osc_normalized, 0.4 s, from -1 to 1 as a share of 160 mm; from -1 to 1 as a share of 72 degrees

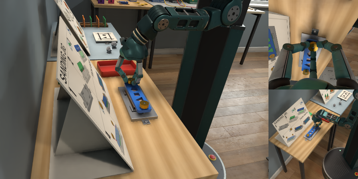R 253 -303 53, 0 1 -100, -20 98 1, 21, tips 0 -20 150, 16 9 151, -16 9 150. Base. Camera 949 -176 432, -85 -14 -51, -21 97 9

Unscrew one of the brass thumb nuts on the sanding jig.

[0.001, -0.003, 0.003, -0.001, -0.004, 0.020, 0.68, 0.000, -0.182, 0.099, 0.207, 0.116, 0.163, -0.202, 0.113, 0.157, 0.000, 0.000, 0.000]
